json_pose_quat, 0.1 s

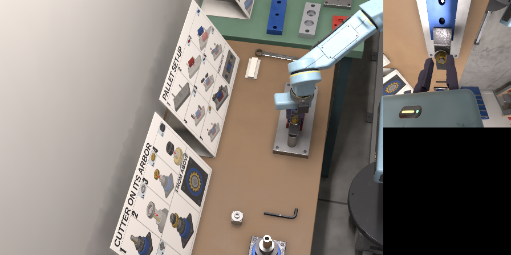R 451 209 120, 1 -1 -100, -97 -25 0, 27. Base. Camera 419 1350 1617, 19 -56 -81, -97 -22 -7
{"arm": {"position": [0.451, 0.209, 0.120], "rotation": [0.001, 0.791, -0.611, 0.004], "gripper": 0.027}, "base": [0.000, 0.000, 0.000]}

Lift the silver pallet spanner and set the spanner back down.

{"arm": {"position": [0.462, 0.182, 0.135], "rotation": [0.008, 0.734, -0.679, 0.009]}}
